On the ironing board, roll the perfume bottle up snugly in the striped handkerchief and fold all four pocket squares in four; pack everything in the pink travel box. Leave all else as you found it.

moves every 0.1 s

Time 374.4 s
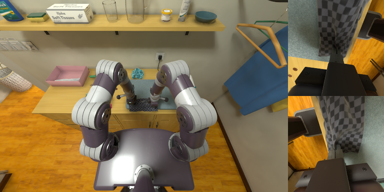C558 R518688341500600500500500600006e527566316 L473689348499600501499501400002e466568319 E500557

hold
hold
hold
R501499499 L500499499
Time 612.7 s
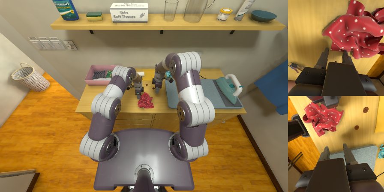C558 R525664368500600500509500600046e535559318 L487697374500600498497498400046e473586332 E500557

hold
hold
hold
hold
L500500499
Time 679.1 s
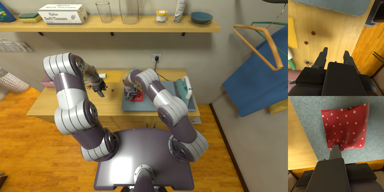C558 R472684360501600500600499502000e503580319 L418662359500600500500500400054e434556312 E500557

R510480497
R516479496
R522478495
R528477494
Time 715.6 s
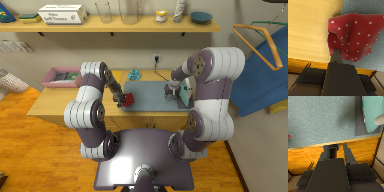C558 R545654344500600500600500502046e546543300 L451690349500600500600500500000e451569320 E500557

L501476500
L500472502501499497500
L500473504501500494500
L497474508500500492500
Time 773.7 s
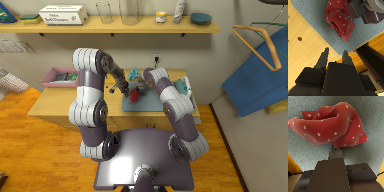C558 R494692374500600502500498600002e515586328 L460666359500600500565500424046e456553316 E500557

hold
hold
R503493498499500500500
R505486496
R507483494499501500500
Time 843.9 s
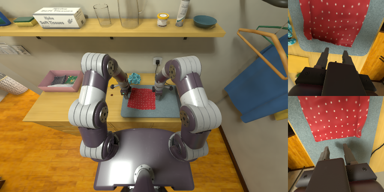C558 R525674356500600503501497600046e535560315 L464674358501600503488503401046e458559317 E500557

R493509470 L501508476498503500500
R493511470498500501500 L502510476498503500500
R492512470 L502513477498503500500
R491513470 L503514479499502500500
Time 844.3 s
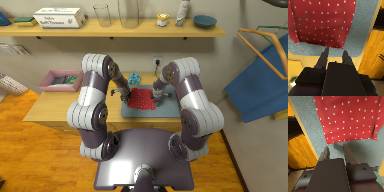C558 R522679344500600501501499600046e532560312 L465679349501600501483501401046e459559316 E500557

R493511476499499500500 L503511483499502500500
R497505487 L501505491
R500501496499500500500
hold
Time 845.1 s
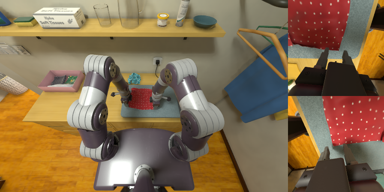C558 R521681339500600500501500600046e530561311 L466681345501600500482500402046e460560317 E500557

hold
R500499499 L501498499
hold
L500499499
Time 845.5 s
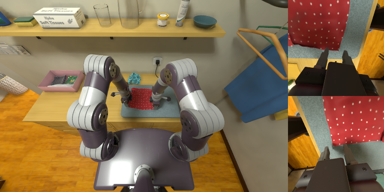C558 R520681339500600500501500600046e530561311 L466681345501600500482500402046e460560316 E500557

R500500499 L500501499
R499506501501500500500 L501507501501501501500
R499512504502500500500 L503513503502503501500
R499514504502500500500 L503514503502504500500
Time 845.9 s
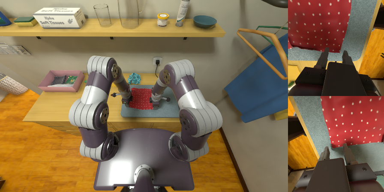C558 R520685341500600502501498600046e529563313 L466685346500600502479502402046e461562318 E500557

R499512503502500500500 L502513501501503500500
R500510500 L501510500
R500508499 L500508499501501500500
R500506499 L500506499
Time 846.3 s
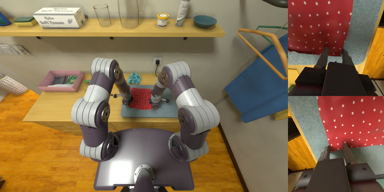C558 R520689341500600503501497600046e528566315 L467689347500600503477503403046e462566321 E500557

R500505499 L500505499
R500503500
hold
L500499499
hold
L500500499
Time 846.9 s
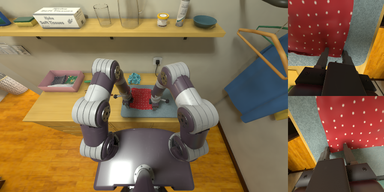C558 R520690341500600503501497600046e528568316 L467690347500600503477503403046e462567321 E500557

R500500499 L500501499
R500502499 L500502499
R500502499 L500502499
R500502499 L500501499
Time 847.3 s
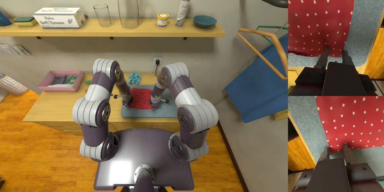C558 R520691341500600503501497600046e528568316 L467691347500600503477503403046e462568322 E500557

R501502499 L500502499
R501503499500500500493 L500502500500500500493
R501503500 L501502501
R501502505501500500491 L501501504501500500490
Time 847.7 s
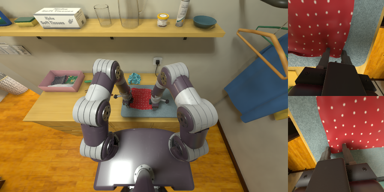C558 R520691342500600502501498600041e528569318 L467691348500600502477502403039e462569323 E500557

R501502506 L501502504
R501502506501500500495 L502502505500500500493
R500502505 L502502506
R500502505500500500493 L501502504500500500495
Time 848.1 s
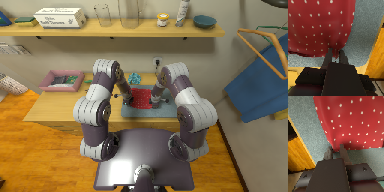C558 R520691343500600503501497600026e528569318 L467691349500600502477502403024e462569324 E500557

R501501505 L501501504
R501502504500500500494 L501502504500500500494
R500502504 L501502505
R500502504500500500496 L501501504500500500496
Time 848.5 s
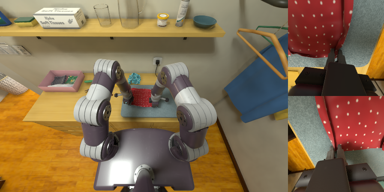C558 R520691345500600503501497600012e528570318 L467691351500600502477502403012e462569324 E500557

R500502505 L501501504
R501502504 L502502504
R501502504 L502502504
R500502505 L501502504
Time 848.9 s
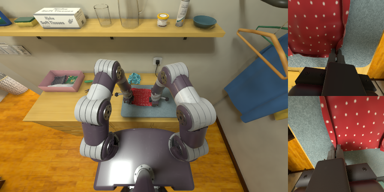C558 R520691347500600502501498600008e529570319 L468691352500600502477502403009e463570324 E500557

L501502503
hold
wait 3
R500501501 L500501502
R500499501 L500499502
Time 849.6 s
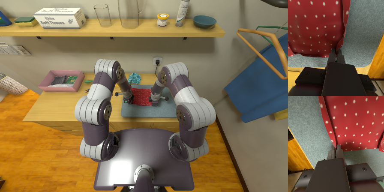C558 R520691347500600503501497600008e529570319 L468691353500600502477502403009e463570325 E500557

R501496500 L501496501
R501496499500500500495 L501496499501500500495
L500497498
hold
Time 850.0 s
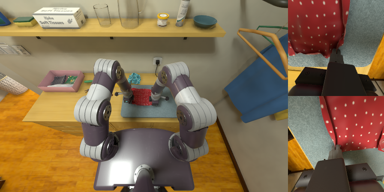C558 R520690347500600503501497600003e529569318 L468690352500600503477503403002e463569323 E500557

hold
hold
hold
hold
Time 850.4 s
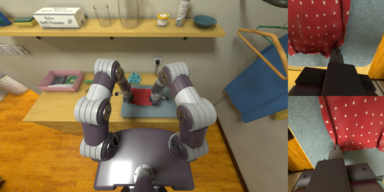C558 R520690347500600503501497600003e529569318 L468690352500600503477503403002e463569323 E500557

R501485501 L501485498499496500500
R501471502499500500500 L501471497498492500500
R502466502 L501465496498491500500
R503467503498499499500 L501467496497491500500
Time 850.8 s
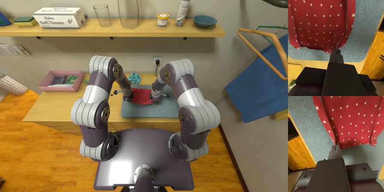C558 R520681348500600502501498600003e531563314 L468681352500600502486502401002e462562318 E500557

R503469505 L502468499498493500500
R503470507 L502470502499495500500
R503471508 L502472504499497500500
R503472508 L503472504499497500500
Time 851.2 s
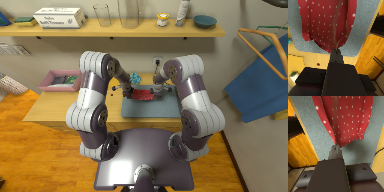C558 R522668351500600501500499600003e533555309 L469668353500600500494500400002e461554312 E500557

R503473508 L503472504500497500500
R503473507 L502473504500497500500
R502472505 L501473504500497500500
R501472503 L501472502500498500500
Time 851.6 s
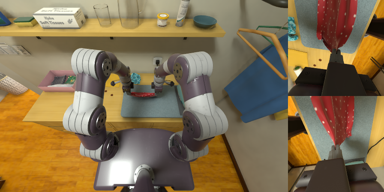C558 R523656354500600500500500600003e535550306 L470656355500600500498500400002e460549307 E500557

R501472500 L501471500500499500500
R500471497 L500471497500499500500
R500470494500501500500 L500470494
R500470491 L500471491500500500500
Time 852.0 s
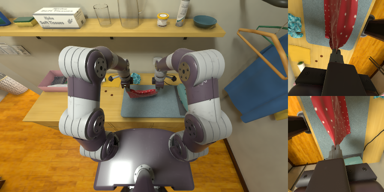C558 R523644354500600501500499600003e536545299 L470644354500600500500500400002e459543300 E500557

R500470489501500500500 L500470488
R500470487 L500470487500500500500
R500470484 L500470485
R500472483 L500472484500500500500
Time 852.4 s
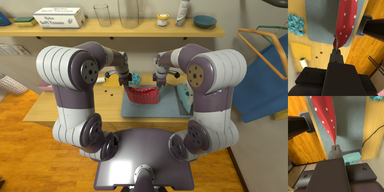C558 R523631349500600502500498600003e538539289 L470631349500600501500501400002e457538291 E500557

R500482489 L500482489
hold
hold
hold
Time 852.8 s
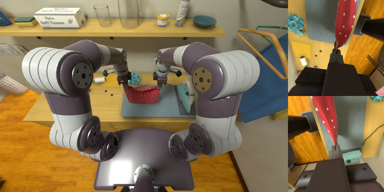C558 R523627346500600502500498600003e539538286 L470627347500600501500501400002e457536287 E500557

hold
hold
R500499497
L500499498
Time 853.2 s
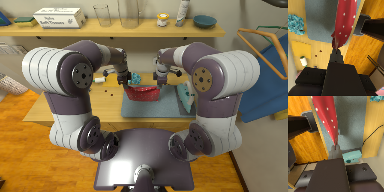C558 R523627346500600502500498600003e539538286 L470627347500600501500501400002e457536287 E500557

R500499499
L500499499
hold
hold
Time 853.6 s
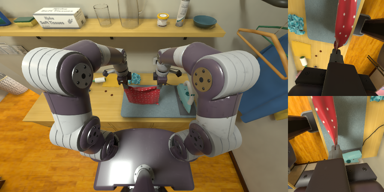C558 R523627346500600502500498600003e539538286 L470627347500600501500501400002e457536287 E500557

hold
hold
hold
hold
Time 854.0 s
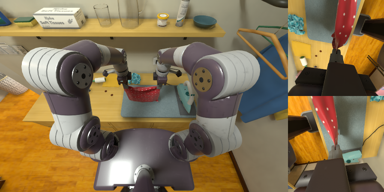C558 R523627346500600502500498600003e539538286 L470627347500600501500501400002e457536287 E500557

hold
R501499498 L499499499
R502499498 L498499499
R502499499 L498499498
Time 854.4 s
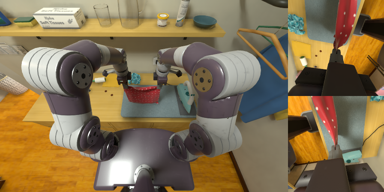C558 R523627346500600502500498600003e539538286 L469627347500600501500501400002e457536287 E500557

R502499499 L498499498
R503499499 L498499499
R503499499 L497499499
R503499498
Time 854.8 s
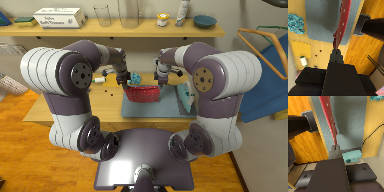C558 R524627346500600502500498600003e540538286 L468627347500600501500501400002e456536287 E500557

R502499498 L498499499
R500499499 L500499499
hold
hold
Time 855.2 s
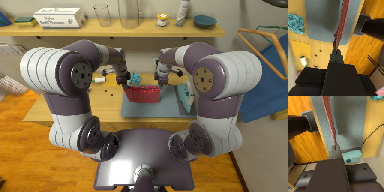C558 R524627346500600502500498600003e540538286 L468627347500600501500501400002e456536287 E500557

hold
hold
hold
hold
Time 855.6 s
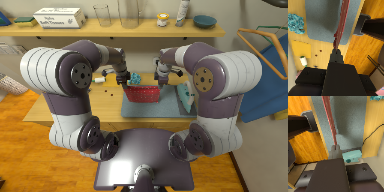C558 R524627346500600502500498600003e540538286 L468627347500600501500501400002e456536287 E500557

hold
hold
hold
hold
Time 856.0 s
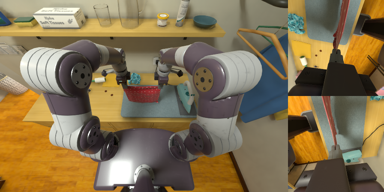C558 R524627346500600502500498600003e540538286 L468627347500600501500501400002e456536287 E500557

R500500498 B495500500
B482501500
B469501500
B464501500
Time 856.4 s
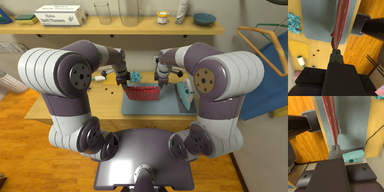C558 R524627345500600501500499600003e540537285 L468627345500600501500501400002e456536286 E500557

B470501500
L500500500 B483501500
hold
hold
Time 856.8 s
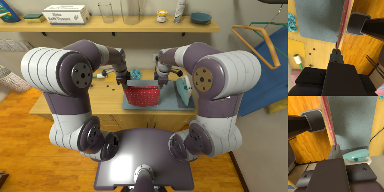C557 R524627347500600502500498600003e540538288 L468627348500600501500501400002e456536289 E500557

hold
hold
hold
hold
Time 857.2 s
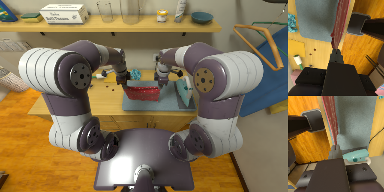C558 R524627346500600502500498600003e540537286 L468627347500600501500501400002e456536287 E500557

hold
hold
hold
hold
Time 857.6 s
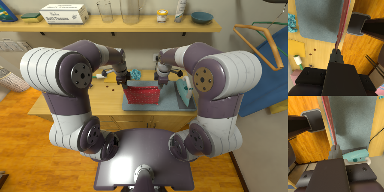C558 R524627346500600501500499600003e540538285 L468627347500600501500501400002e456536286 E500557

hold
hold
R500500496 L500499496
R500502482 L500502482
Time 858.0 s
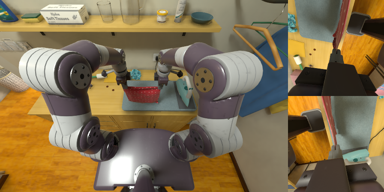C558 R524627345500600502500498600003e540537285 L468627346500600501500501400002e456536286 E500557

R500503467499500500500e504489478 L501504466e498498488
R501505460e504489476 L501506458e496494471
R501509463 L501508461499500500500
R500512471499500500500 L500512471
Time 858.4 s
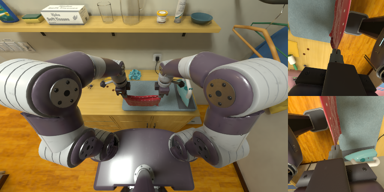C557 R524631330500600502501498600003e542535277 L469631331500600501500501400002e455534276 E500557

R500515480498500500500 L500515480
R500520488 L500521487
R500526492 L500526491
R500532493 L500532494
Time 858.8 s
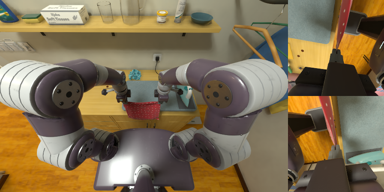C558 R524641325500600499501501600003e541536276 L469641325500600500500500400002e455535276 E500557

R499536494 L500536495
R500535496 L500535496
R500530499 L500530498
R500525502 L500524502
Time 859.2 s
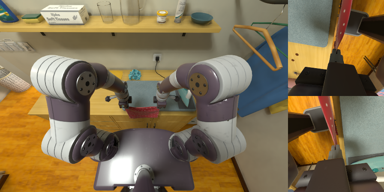C558 R524656323500600499501501600003e538540286 L469655324500600499500499400002e458540286 E500557

R500519506 L500519506
R500515512 L500516512
R500514516 L500514517
R500513519 L500512519
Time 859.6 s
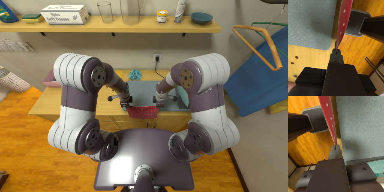C558 R524663329500600499501501600003e535545294 L469663330500600499500499400002e460544295 E500557

R500512521 L500512520
R501512521 L500512521
R501512521 L500512522
R500512523 L500512523
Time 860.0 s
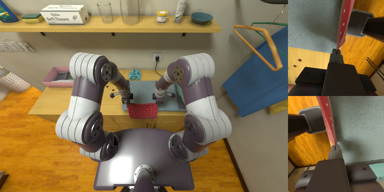C558 R524668339500600499501501600003e534550303 L469668339500600499500499400002e461550304 E500557

R500512524 L500512525
R501511526 L500512526
R501511526 L500511526
R500510525 L500510525
